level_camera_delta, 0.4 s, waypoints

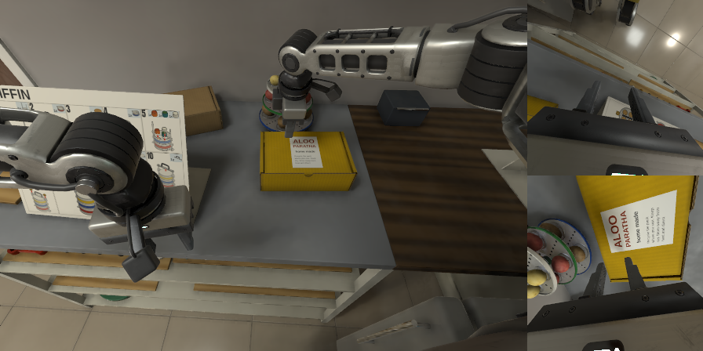R 65 389 492, 0 98 22, 0 22 -98, 34. L -153 367 160, 0 100 0, -98 0 -17, 50. Base. Head -10 50. Camera 515, 0 77 64, 100 0 0

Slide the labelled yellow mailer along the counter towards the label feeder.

R414508467501500500538 L500500500 B500500500
